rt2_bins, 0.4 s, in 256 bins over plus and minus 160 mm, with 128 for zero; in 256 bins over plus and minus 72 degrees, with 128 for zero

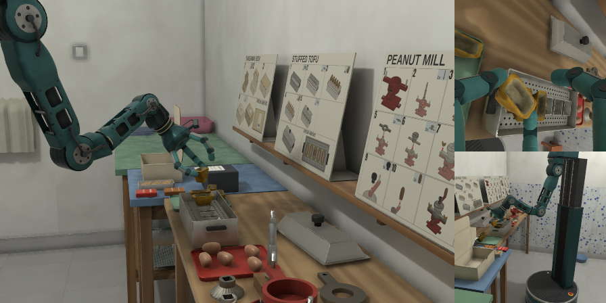R 548 -131 946, 22 -73 -64, -74 -55 38, 58, tips 0 -38 152, 31 18 152, -33 19 152. Base. Camera -483 -1101 1259, 75 64 -19, 65 -76 0

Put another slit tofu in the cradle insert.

0 89 87 139 128 128 85 161 128 128 128 128 128 128 128 128 128 128 128 128
